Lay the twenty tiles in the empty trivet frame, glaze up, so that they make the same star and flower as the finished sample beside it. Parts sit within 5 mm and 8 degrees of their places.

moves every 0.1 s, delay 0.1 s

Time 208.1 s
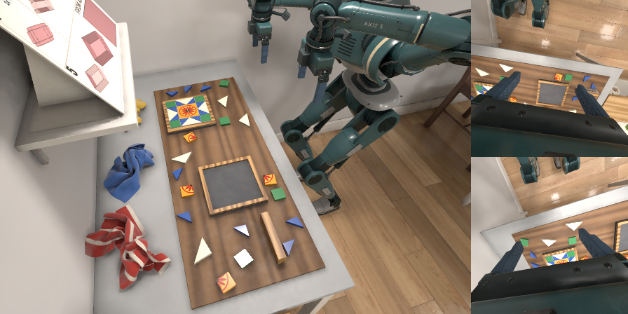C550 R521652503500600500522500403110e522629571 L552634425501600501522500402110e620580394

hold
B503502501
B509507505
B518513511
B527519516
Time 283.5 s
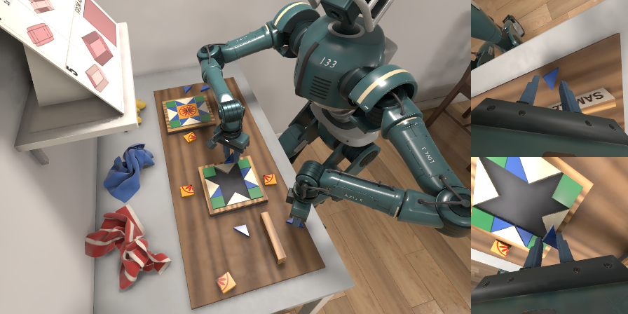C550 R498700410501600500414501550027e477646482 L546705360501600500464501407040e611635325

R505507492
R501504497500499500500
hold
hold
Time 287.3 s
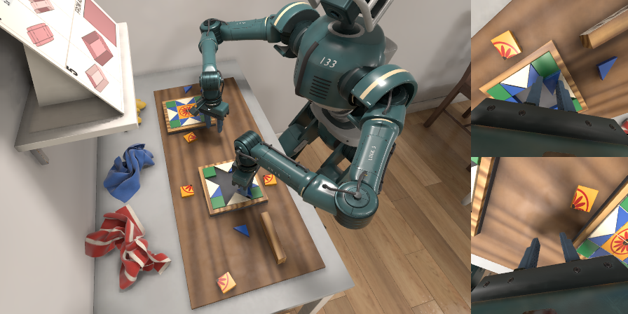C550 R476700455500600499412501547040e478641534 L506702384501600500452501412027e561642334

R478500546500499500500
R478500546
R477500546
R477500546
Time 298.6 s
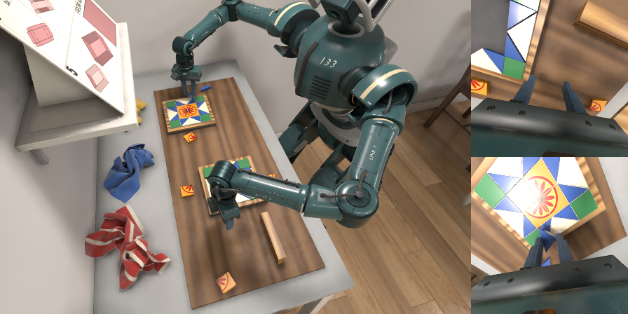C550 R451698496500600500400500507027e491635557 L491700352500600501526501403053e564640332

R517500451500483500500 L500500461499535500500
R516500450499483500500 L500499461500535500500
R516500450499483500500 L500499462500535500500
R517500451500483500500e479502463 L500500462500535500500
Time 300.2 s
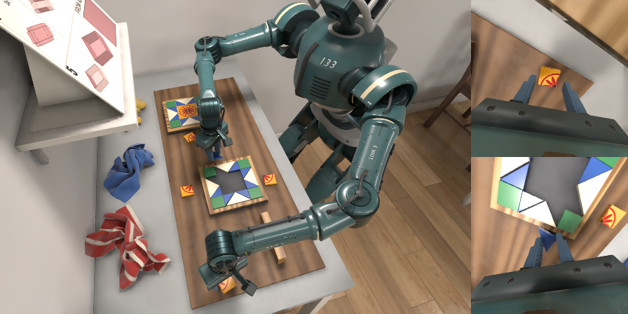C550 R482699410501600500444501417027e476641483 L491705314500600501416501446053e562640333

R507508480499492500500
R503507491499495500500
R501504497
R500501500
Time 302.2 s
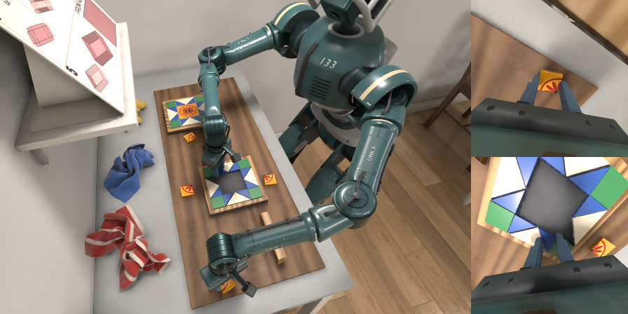C550 R484706403501600500452500412027e478644478 L491710314500600500416501445040e562642333

hold
R500500500500500500514
R500500500500500500505
R500499500 L500499500
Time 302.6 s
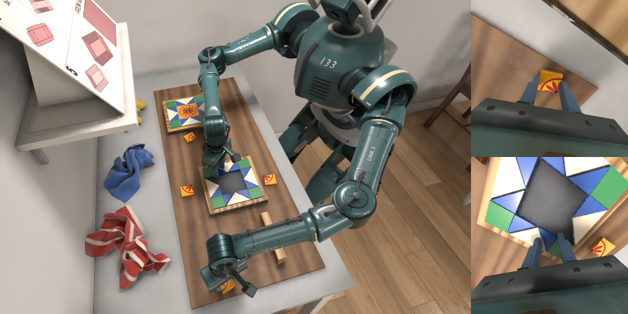C550 R484706403501600500452500412036e478644478 L491710314500600501416501445040e562642333

R500492500 L500493500
R499486503500501500509 L500486502500499500500
R497488519500507500500 L502479513500494500500
R494493537500514500500 L503476527500489500500
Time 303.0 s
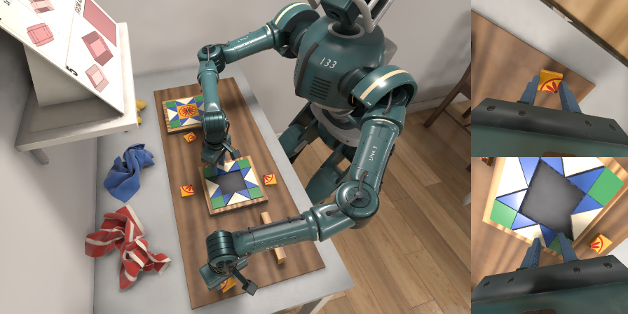C550 R484701407501600500448500415041e476642482 L491705316500600501419501442040e564640332

R492496548500519500500 L503482539500484500500
R491498551500523500500 L503492547501480500500
R491500552500525500500 L504499550501478500500e505498498
R492501553500525500500 L505501551500478500500
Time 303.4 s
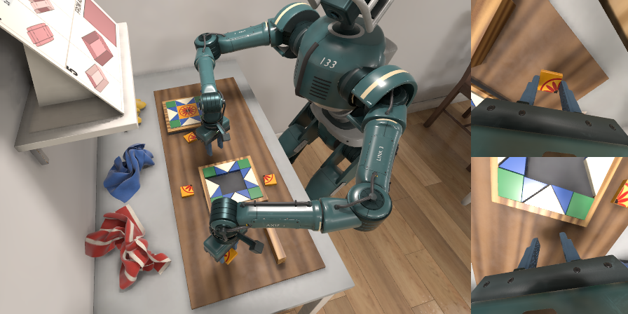C550 R479700429500600499423500436041e472642504 L493700336500600500438500421040e568638330

R492501553500525500500 L505500552500479500500
R491500553501525500500 L505501552501479499500
R491500553501525499500 L504501551501478499500
R491500552500525499500 L503500551501478500500
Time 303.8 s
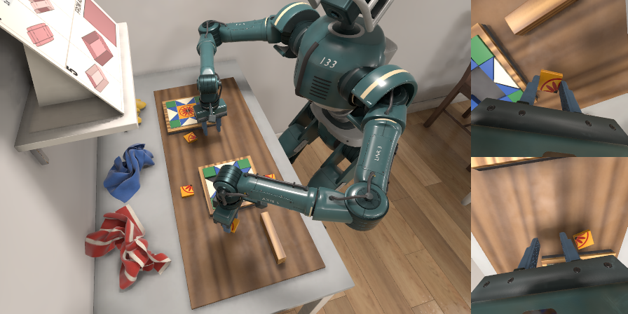C550 R475700452500600499404500470041e476642528 L495700358501600500467500406040e565640332

R491500553500525500500 L504499551501478500500
R491500553501525500500 L505500551500479500500
R491500552501525500500 L504501551500479500500e479503513
R491500552500525500500 L504501550501479500500
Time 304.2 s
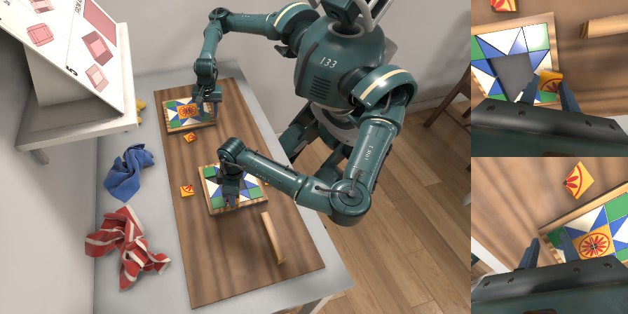C550 R471700475500600499400500509041e486639550 L497700381500600500499500400040e557642336

R492500553500524500500 L504501547501480500500
R492500553500524500500 L504502541500483500500
R491500553501525499500 L502504529500488500500
R491500553501525499500 L502505517501492500500
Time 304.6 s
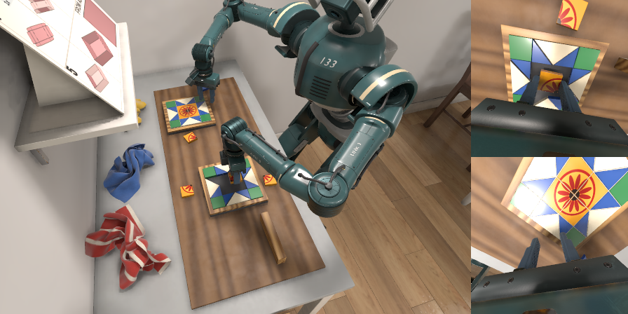C550 R467700499501600499411501546041e500634566 L498701399500600500524500403040e549645343

R491500552500525500500 L501504507
R492501552500524501500 L500501502500499500500
R492504548500522500500
R493507541500519500500
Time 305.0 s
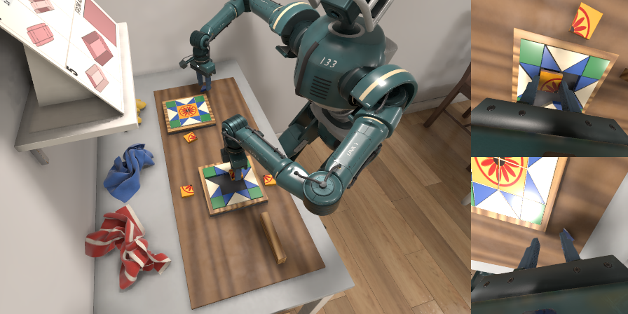C550 R463701521500600499434501575041e514628575 L498702401501600501527501404040e548646344

R496510527500514500500
R498510514501509500500
R499507505501504500500
hold
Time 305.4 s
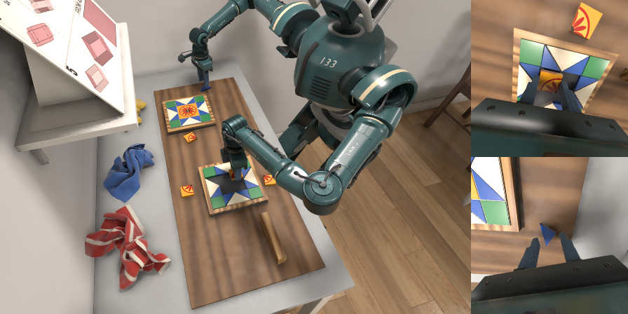C550 R461705529501600499446501584041e516627576 L498702400501600501527501404040e548646344

hold
hold
R500507499 L500501500500499501500
R500513499 L499503500
R500513499 L499506500
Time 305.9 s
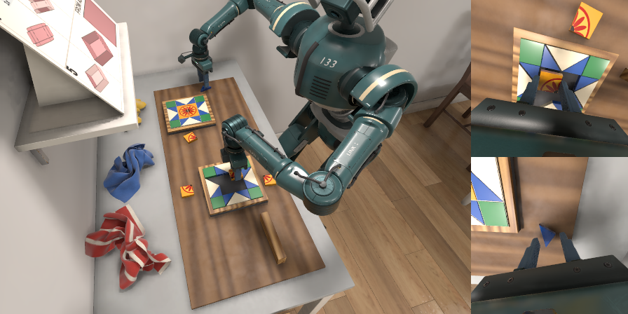C550 R461707529501600499446501584041e515628575 L498702400500600501528501404040e549646344

R500509500500500500480 L500507501
R500504500 L501506502
L501504503499500500500
L501502502
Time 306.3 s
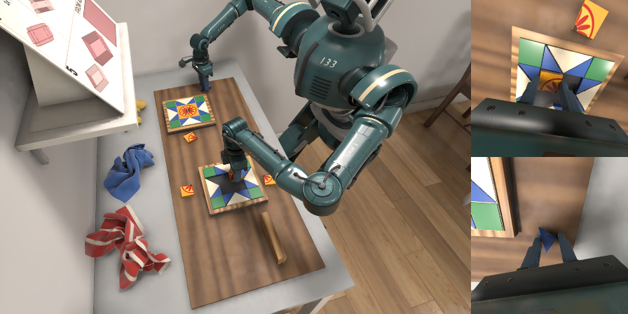C550 R461710529501600499446501584028e515628575 L498705401500600501528501404040e548648344

L500501501
L500501500
hold
R500500500500500500490
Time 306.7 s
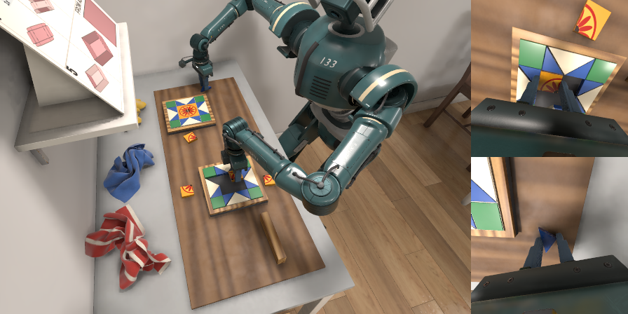C550 R461710529501600499446501584027e515628575 L498706401500600500528500404040e548648344

hold
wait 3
L500500500500500500514
L500500500500500500505
hold
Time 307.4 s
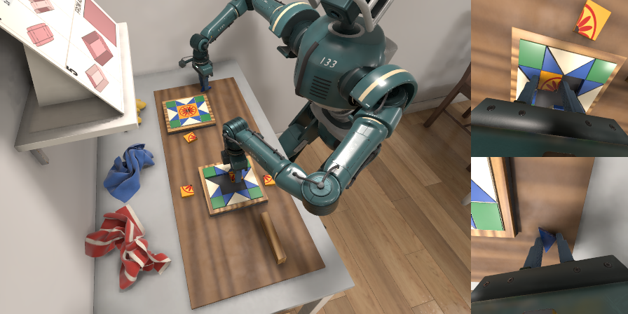C550 R461710529501600499446501584027e515628575 L498706401500600500528500404052e548648344

hold
hold
hold
R500496500 L500496500
R500489500 L500490500
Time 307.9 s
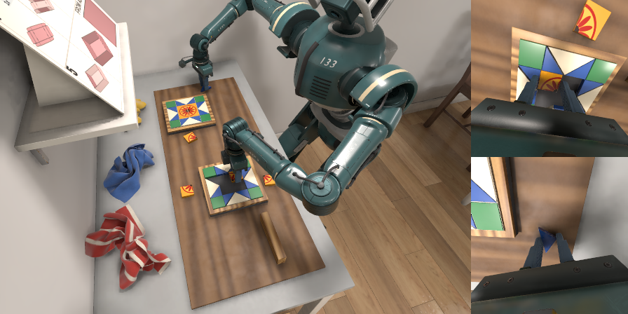C550 R461710529501600499446501584027e515628575 L498705401500600500528500404045e548648344

R501481494500502500500 L506486493500501500508
R502473483499505500500 L517488481
R504475469500508500500 L525492470500502500500e530490475
R505485456500510500500 L529494465500503500500
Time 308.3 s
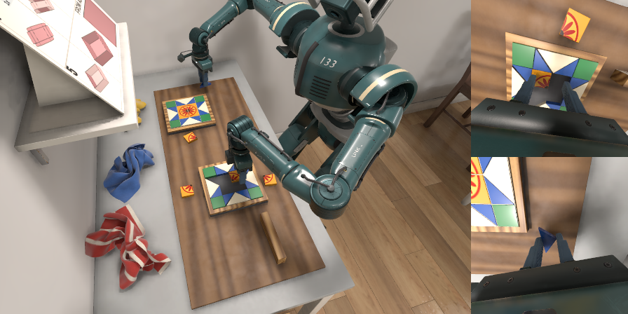C550 R462701524500600498450501587027e515628575 L503700396500600500527500404053e552646341

R506494450500512500500 L531496464500504499500
R507499448500512500500e467510480 L532497464500504499500
R506500447500512500500 L532497463500504500500
R506499447499512500500 L532497462500504500500
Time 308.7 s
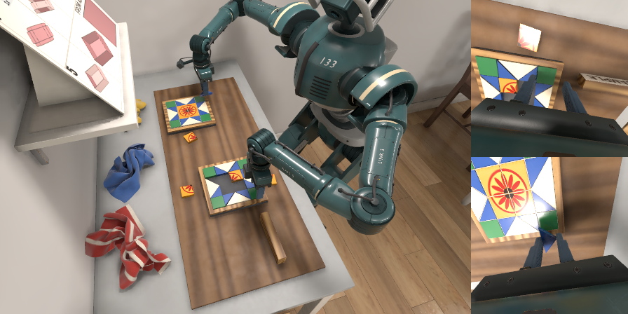C550 R466698499500600499468501595027e500633566 L519698378499600500520500402053e576641328

R507500448499512500500 L530498464500503499500
R507501448500512500500 L528498468500503499500
R506501448500512500500 L523498474
R506500448499512500500 L515498482500502499500
